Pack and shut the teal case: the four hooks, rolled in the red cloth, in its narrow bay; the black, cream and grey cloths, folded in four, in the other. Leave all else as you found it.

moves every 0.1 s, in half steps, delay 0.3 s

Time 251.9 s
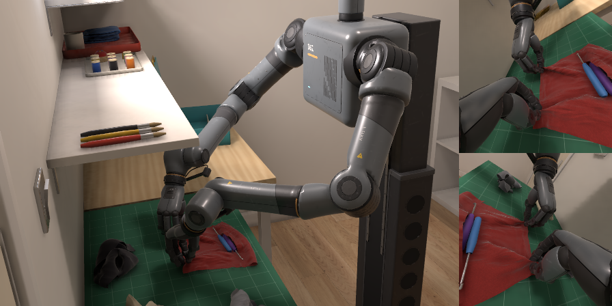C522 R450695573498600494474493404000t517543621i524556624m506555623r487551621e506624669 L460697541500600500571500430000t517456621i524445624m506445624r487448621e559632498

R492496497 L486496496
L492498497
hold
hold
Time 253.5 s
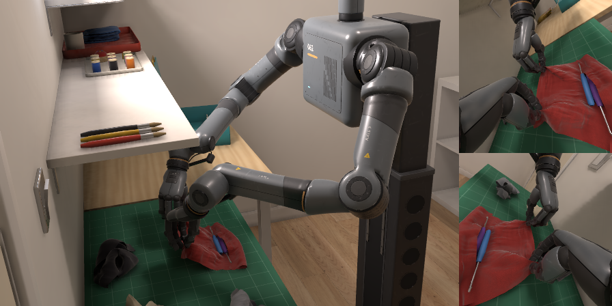C522 R452682574492600494475492404000t517543621i524556624m506555623r487551621e508621675 L461685541492600498571504430000t517456621i524445624m506445624r487448621e564631493

R532488509498500506500 L530486508498500506500
R533492508498500506500 L532492509498500506500
R533494508498498506500 L533494508499500504500
R533494508498500506500 L533494508499500504500
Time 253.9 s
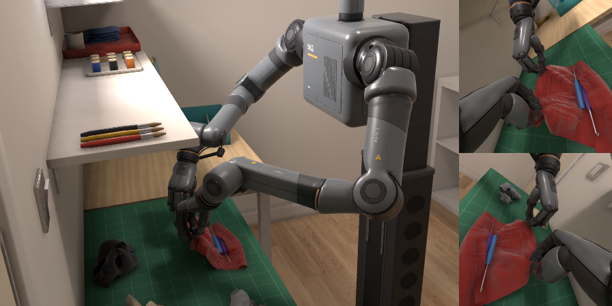C522 R459678576488599493475490404000t517543621i524556624m506555623r487551621e512621681 L468680543488599497571506430000t517456621i524445624m506445624r487448621e572632492

R533496508499500504500 L532496509498500506500
R535498509499500504500 L534498511498500506500
R535500509498500506500 L535498509498500506500
R535502509498500506500 L535502509498500506500
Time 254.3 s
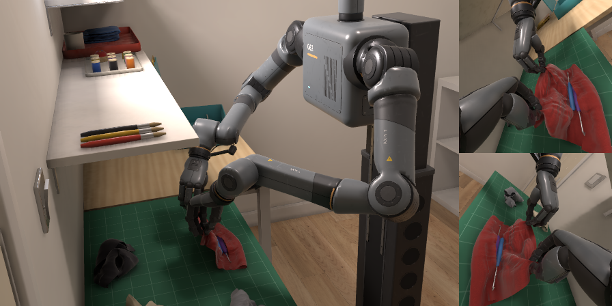C522 R466676578483598492476488404000t517543621i524556624m506555623r487551621e519622685 L475679544484599496570509430000t517456621i524445624m506445624r487448621e579633491

R535506509498500506500 L535506509498500506500
R535510509498500506500 L535510509498500506500
R533514508497498508500 L534514511498500506500
R533516508497498508500 L532516509497500508500
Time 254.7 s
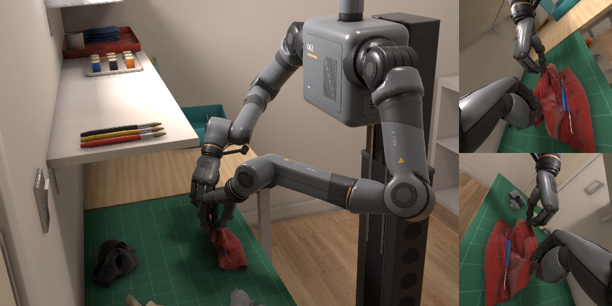C522 R473676580479597491476486404000t517543621i524556624m506555623r487551621e526624688 L482678546479598494570511429000t517456621i524445624m506445624r487448621e588634492

R533516508497500508500 L530516508497500508500
R533518508500500507500 L530518508498500506500
R532520507500500507500 L530520508500500507500
R529522507497500508500 L529522507499500509500
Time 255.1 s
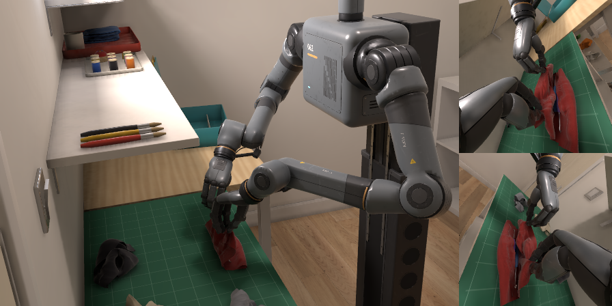C522 R480679582473596489478483404000t517543621i524556624m506555623r487551621e535626691 L490681549474596493569514429000t517456621i524445624m506445624r487448621e597635494

R527524506497500508500 L527524506497500508500
R526524505497500508500 L524524507497500508500
R524526507498500506500 L523524506498500506500
R522526507498500506500 L521526504498500506500
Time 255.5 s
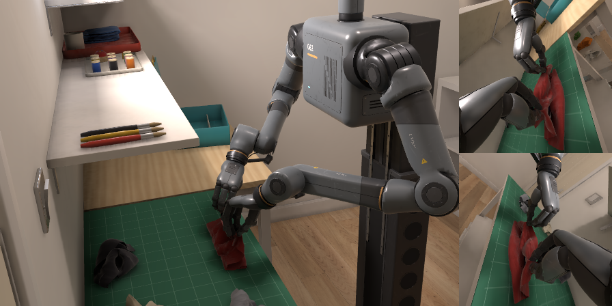C522 R487683584468594488478480404000t517543621i524556624m506555623r487551621e545628692 L496686550468594492568517429000t516456621i524445624m506445624r487448621e606635497

R520526506498500506500 L520526506498500506500
R519524503498500506500 L517524507498500506500
R518524505499500504500 L517524504498500506500
R514518504498500503500 L513520502
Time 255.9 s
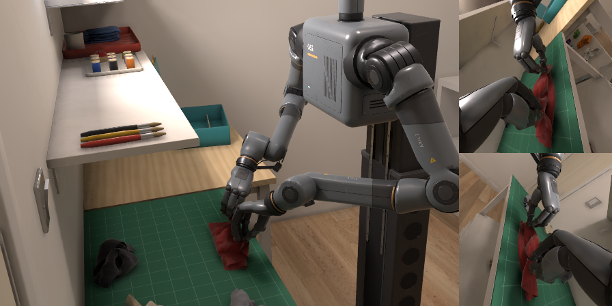C522 R492689585463592487479478405000t517543621i524556624m506555623r487551621e555630691 L501691552463592490567519428000t516456621i524445624m506445624r487448621e613635502

R511514502 L508514503499498502500
R504508501 L503508502
L502504501500500500500
L500500500
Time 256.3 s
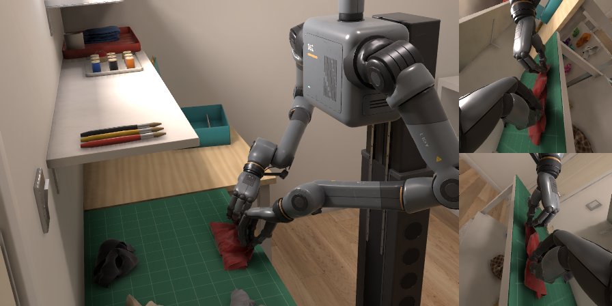C522 R496694586459590485480476405000t517543621i524556624m506555623r487551621e563631689 L505696553460591489566521428000t516456621i524445624m506445624r487448621e618635506

hold
hold
hold
R504504501 L504504501
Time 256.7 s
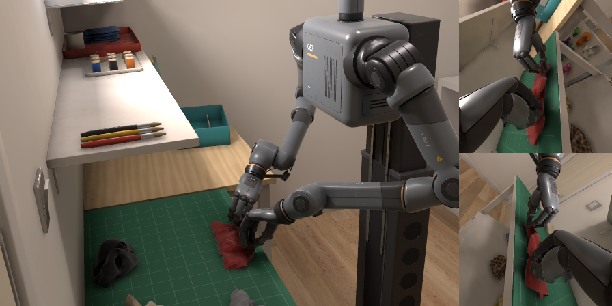C522 R496695586459590485480475405000t517543621i524556624m506555623r487551621e564631689 L505697553459591489567521428000t516456621i524445624m506445624r487448621e619635508

R508508503 L509508501
R509510504 L512510501
R509508504t502512496 L509508501
Rt501507497i499493497m500498499r500502500 L506504502t502493498i499507498m500502499r500499500
R503500499t500497501i500500499m500502501r499507500 Lt501503501i500500499m500498500r500495500
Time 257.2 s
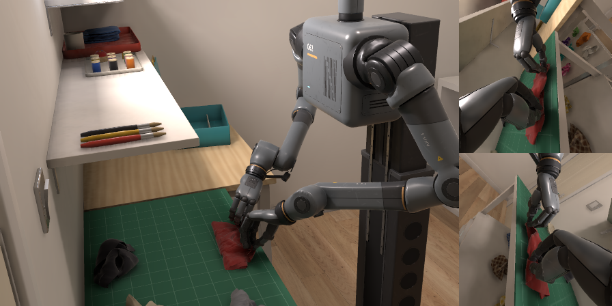C522 R497696586459590485480476405000t517543621i524556624m506555623r487551621e565631688 L506698553459591489567521428000t516456621i524445624m506445624r487448621e620635508

Rt500490502i500504500m500506501 Lt500510502i500495500m500495501r499492500
R502500501t500489503i500505501m500506501r499508500 Lt500512502i501494500m500494501r499492500
Rt500491502 Lt500510502
Ri500503500m500503500r500504500 Li500497501m500497500r500496500
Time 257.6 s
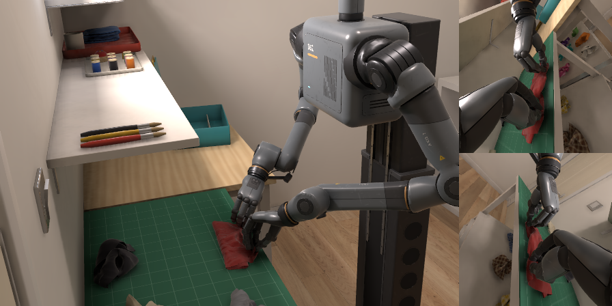C522 R498697587459590485480476405000t517543621i524556624m506555624r487553621e566631688 L508699553459591489567521428000t517457621i524444624m506444624r487447621e621635509

Rt500496500i500503500m500503500r500504500 Lt500504501i500497501m500497500r500496500
Ri500503500 Lt500502500
hold
hold
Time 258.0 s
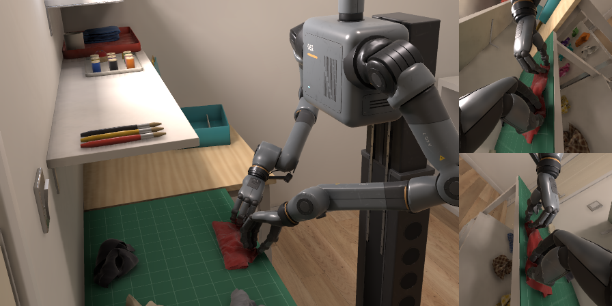C522 R499697587459590485480476405013t517532624i525561625m506561625r486561621e567631688 L508699553459591489567521428014t517468624i525438624m506438625r486439621e621635509

hold
Rt500498500i500502500m500503500r500503500 L502500501t500502500i500498500m500498500r500499500
Rt500497500i500503500 Lt500503500i500497500m500497500r500497500
Lt500503500
hold
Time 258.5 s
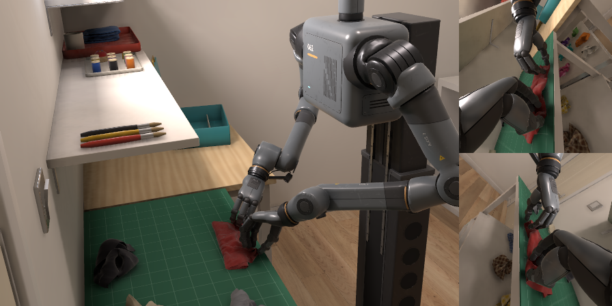C522 R499697587459590485480476405018t517529624i525564625m506564625r486564621e567631688 L508699553459591489567521428018t517470624i525436625m506436625r486436621e621635509

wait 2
Rt500498500i500502500m500502500r500502500 Lt500502500i500498500m500498500r500499500
Rt500497500i500503500m500503500r500503500 Lt500503500i500497500m500497500r500497500
R503500499m500503500
L501500498
hold
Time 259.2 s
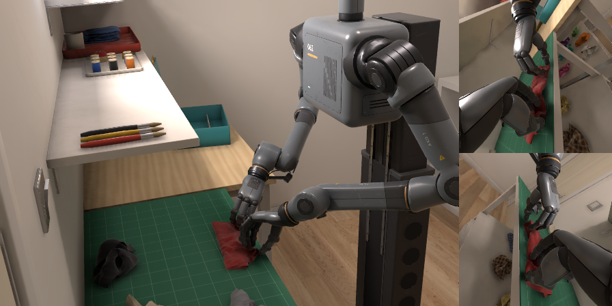C522 R499697587459590485480476405025t517526624i525567625m506567625r486567621e567631688 L508699553459591489567521428025t516474624i525433625m506433625r486432621e621635509

hold
Rt500499500i500501500m500501500r500502500 L502500501t500502500i500498500m500499500r500499500
R503500502 L504500501
R507500504t500498500i500502500m500502500 L507500500m500499500r500499500
